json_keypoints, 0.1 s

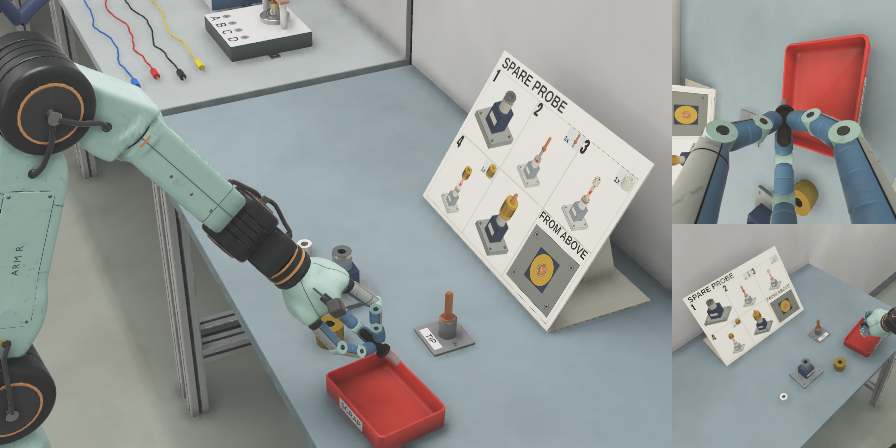R 439 84 115, 64 -13 -75, -74 16 -66, 6, tips 0 -11 146, 10 6 146, -9 5 146. Camera 201 -1008 1066, 14 81 -56, 98 -19 -2
{"arm": {"points": [361.4, 100.1, 204.9, 448.2, 81.8, 123.1, 429.1, 86.1, 106.0], "thumb": [0.0, -10.7, 146.3], "index": [9.9, 5.6, 146.3], "middle": [-9.5, 5.4, 145.8]}}

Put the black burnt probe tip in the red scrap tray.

{"arm": {"points": [359.3, 86.8, 194.0, 446.1, 66.0, 113.2, 431.9, 69.6, 99.5], "thumb": [0.0, 1.6, 139.9], "index": [-5.9, -4.6, 136.1], "middle": [4.8, -2.6, 136.7]}}
